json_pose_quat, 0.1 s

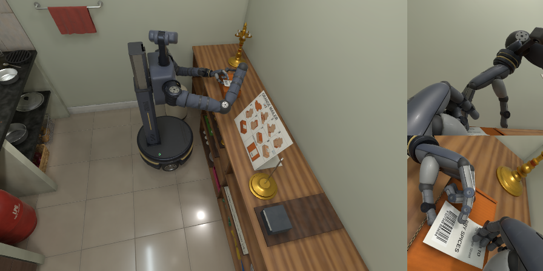R 571 -60 91, -1 -16 -99, 26 95 -15, 70, tips 15 5 124, 21 89 125, 4 90 125, -12 90 122, -27 88 109. L 510 -9 99, 41 -86 -29, -71 -11 -70, 21, tips 18 -20 124, 15 -67 126, 6 -43 74, -10 -40 66, -21 -39 59. Base. Camera -72 -1253 1186, 21 56 -80, 97 -25 7
{"right": {"position": [0.571, -0.060, 0.091], "rotation": [0.007, 0.133, 0.988, -0.079], "gripper": 0.070, "thumb": [0.015, 0.005, 0.124], "index": [0.021, 0.089, 0.125], "middle": [0.004, 0.090, 0.125], "ring": [-0.012, 0.090, 0.122], "little": [-0.027, 0.088, 0.109]}, "left": {"position": [0.510, -0.009, 0.099], "rotation": [0.092, 0.455, -0.662, 0.588], "gripper": 0.021, "thumb": [0.018, -0.020, 0.124], "index": [0.015, -0.067, 0.126], "middle": [0.006, -0.043, 0.074], "ring": [-0.010, -0.040, 0.066], "little": [-0.021, -0.039, 0.059]}, "base": [0.000, 0.000, 0.000]}

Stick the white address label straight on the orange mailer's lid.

{"right": {"position": [0.571, -0.061, 0.085], "rotation": [0.004, 0.133, 0.987, -0.088], "gripper": 0.073, "thumb": [0.015, 0.004, 0.124], "index": [0.022, 0.094, 0.125], "middle": [0.003, 0.091, 0.126], "little": [-0.027, 0.091, 0.108]}, "left": {"position": [0.511, -0.009, 0.098], "rotation": [0.093, 0.456, -0.662, 0.588], "gripper": 0.014, "thumb": [0.016, -0.026, 0.124], "index": [0.015, -0.068, 0.125]}}
